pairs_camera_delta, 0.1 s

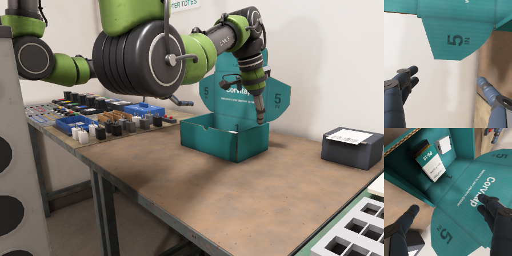R 172 -76 803, 16 46 87, -28 -83 49, 111, tips 0 -65 146, 12 64 147, -12 64 147. L -5 -157 1057, 89 -8 45, -5 97 25, 112, tips 0 65 146, 12 -64 147, -12 -64 147. Base. Camera 299, -3 -97 -26

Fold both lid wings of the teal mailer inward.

R: position x=+34 y=-13 z=-28 rotation rx=+21.6 ry=+12.0 rz=+5.2 grip=+1 thumb thumb_x=+0 thumb_y=+0 thumb_z=+0 index index_x=+0 index_y=+0 index_z=+0 middle middle_x=+0 middle_y=+0 middle_z=+0 | L: position x=+14 y=-10 z=+0 rotation rx=+0.5 ry=-3.1 rz=-5.6 grip=-1 thumb thumb_x=+0 thumb_y=+0 thumb_z=+0 index index_x=+0 index_y=+0 index_z=+0 middle middle_x=+0 middle_y=+0 middle_z=+0 | base forward=+0 left=+0 turn_left=+0.0
